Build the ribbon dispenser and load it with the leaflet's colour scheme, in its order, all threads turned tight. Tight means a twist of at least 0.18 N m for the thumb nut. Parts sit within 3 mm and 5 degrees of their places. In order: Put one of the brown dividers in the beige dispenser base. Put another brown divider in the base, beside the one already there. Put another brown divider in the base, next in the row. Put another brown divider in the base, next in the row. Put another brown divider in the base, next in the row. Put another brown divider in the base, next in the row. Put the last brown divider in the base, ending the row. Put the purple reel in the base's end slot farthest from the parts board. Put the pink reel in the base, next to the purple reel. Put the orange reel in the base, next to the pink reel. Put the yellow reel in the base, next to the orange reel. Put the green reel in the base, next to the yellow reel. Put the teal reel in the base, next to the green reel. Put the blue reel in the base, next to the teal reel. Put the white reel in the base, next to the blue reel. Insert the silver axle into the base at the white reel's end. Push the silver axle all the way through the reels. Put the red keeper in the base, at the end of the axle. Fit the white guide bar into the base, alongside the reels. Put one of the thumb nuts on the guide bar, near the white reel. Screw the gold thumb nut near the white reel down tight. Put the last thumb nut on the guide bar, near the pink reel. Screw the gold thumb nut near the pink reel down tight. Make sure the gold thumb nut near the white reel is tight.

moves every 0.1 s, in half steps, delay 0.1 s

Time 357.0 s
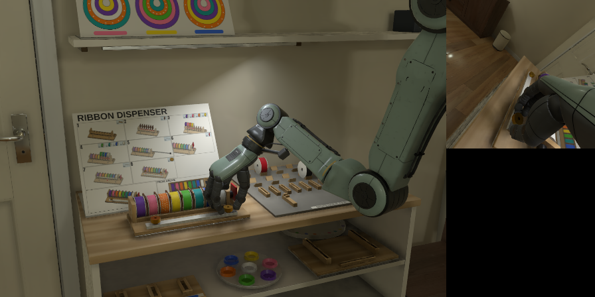C517 R504628538496599511408501460029t519532649i531580650m508580649r487548580e582594484

R500500500500464496500
R500500500500466496500
R498498501500468496500
R498498501501474497500
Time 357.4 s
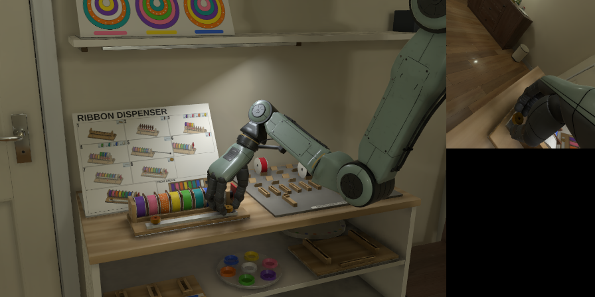C517 R504628538496599510422504437028t519532649i531580650m508580649r487548580e577592491

R500500500499482498500
R500500500499490498500
hold
hold
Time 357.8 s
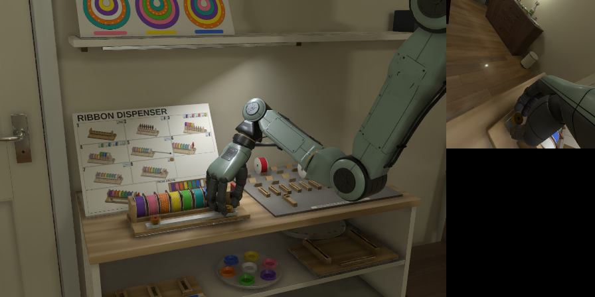C517 R503628538496599510429504430028t519532649i531580650m508580649r487548580e576590493

Rt500502500
Rt500505500i500496500m500496500
Rt500505500
Rt500505500i500496500m500496500
Rt500500499i500496500m500496500
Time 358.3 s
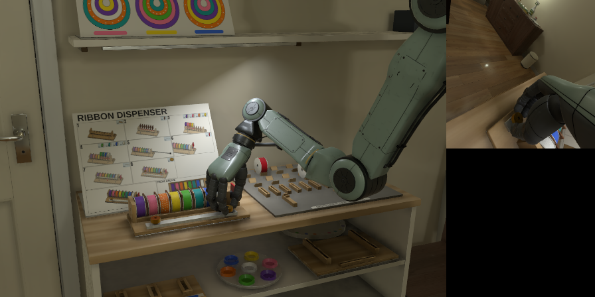C517 R503628538496599510428504430021t519536649i531576650m508576649r487548580e575590493

Ri500496500m500496500
Ri500501500m500496500
Rt500504500i500499500m500499500
Rt502516497i499493498m500496498r500500498
Rt502523493i498489497m500492496r500500496
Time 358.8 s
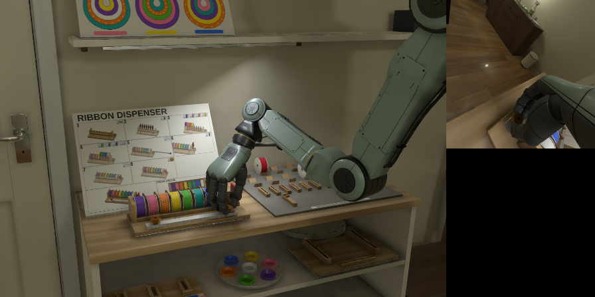C517 R503628538496599510428504430019t519536649i531575650m508573650r487548580e575590493

Rt502521493
Rt502521493i498489496m499490496r500500496
Rr500500497
Rr500500497
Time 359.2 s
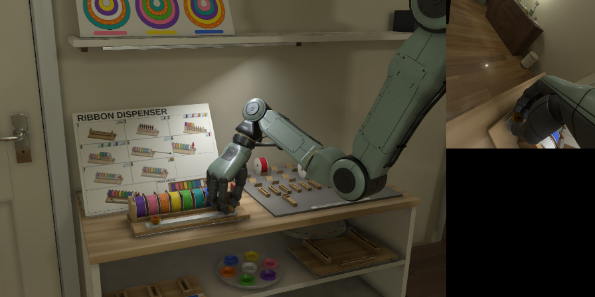C517 R504628538496599510428504430016t519538648i531574650m508572649r487548575e575590493

Rr500501497
Rr500501497
R500500500500504500500r500501497
R500500500501512502500
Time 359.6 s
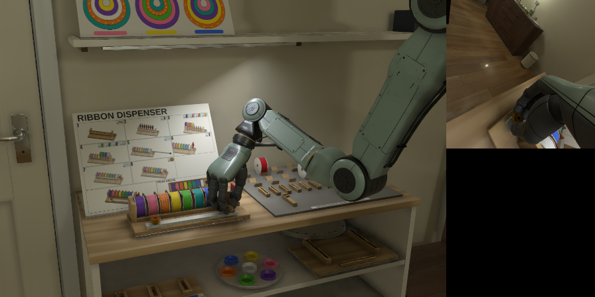C517 R503628538496599510428504430016t519538648i531573650m507572649r487549571e575590493

R500500500499522503500r500501498
R500498500499530503500
R500500500500534504500
R499500498500536504500i498490497r500502499
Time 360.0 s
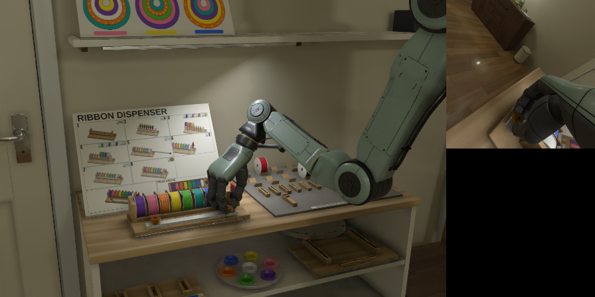C517 R504628538497599510419503442016t517538648i531573649m507572649r487550568e578592489

R499498498500536504500t506524492i498488496m500490495
R500498500501536504500t508527491i498487496m500488495
R500498500502536506500t510529489i497486495m500486493
R500498500502536506500t511529489
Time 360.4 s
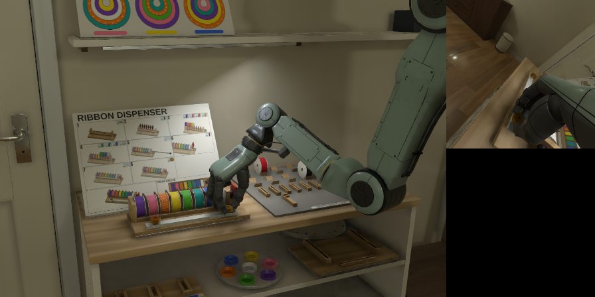C517 R504628538496599510406500466014t514539648i532572649m507572649r487552567e583595483

R499498498502534506500t513529489
R500500496502532506500m499487494
R502500495501524504500
R502500495503514501500t514529489i497484494m500491496
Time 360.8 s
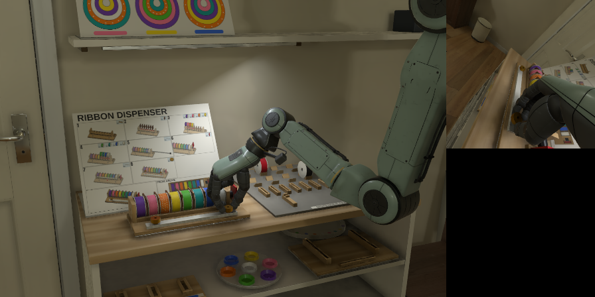C517 R503628539495599512400496492012t513540647i531573650m507569648r487552567e588597476

R500500496503508501500
Rt516529489i496483494
hold
hold
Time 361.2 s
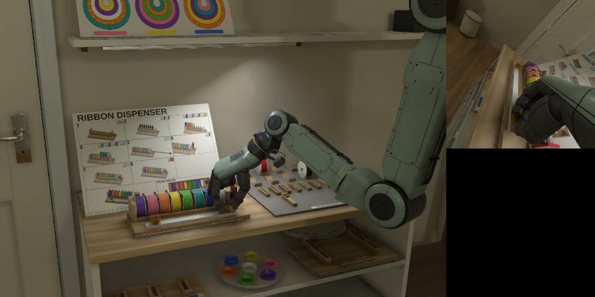C517 R504628539494599514400495499012t513540647i532573650m508569648r487552567e590598473

R499500498500500500500
Rt517529489
hold
hold
Rt512521493i497487496m499495498
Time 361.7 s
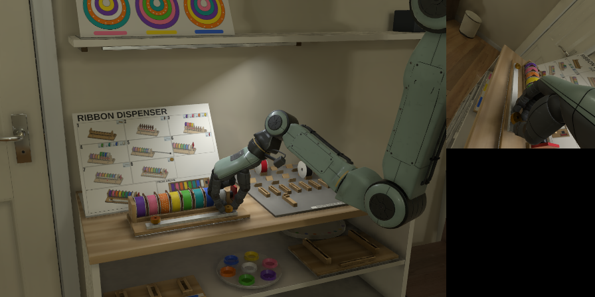C517 R504627539494599514400494499013t515539648i532574650m508568647r487552567e590598474

Rt503506499i499496499m500500501
Rt498500500i501500500m500505502
Rt498499500
R500502496i500500499m501505501
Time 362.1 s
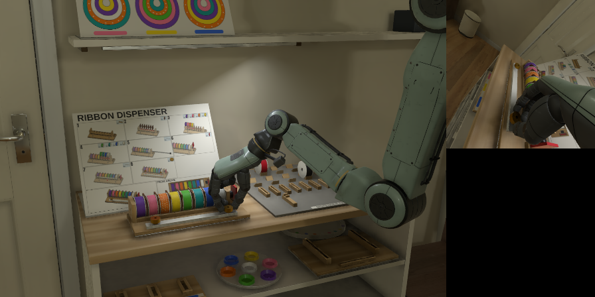C517 R503627539494599514400494499015t514538648i532576651m507567647r487552567e590598473

Rt501500499i500501499m501503500
Rt501497499i500503499m500504500
Rt503494500i499506500m500508501r500498504
Rt505495501i499504501m500510502r500499506
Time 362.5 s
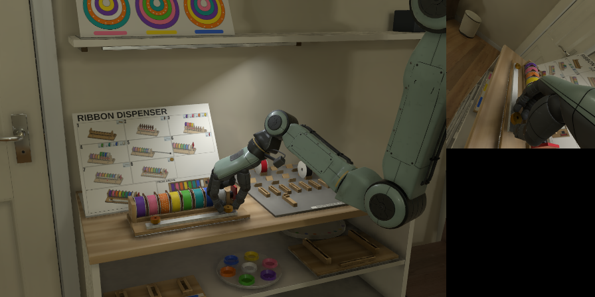C517 R504627539494599514400494499021t514535647i532578650m508573648r487552568e590598473

Rt504498501i499501501m500506502r500499506
Ri499499500m500502501r500499506
Rt501501500r500498505
Rr500498505
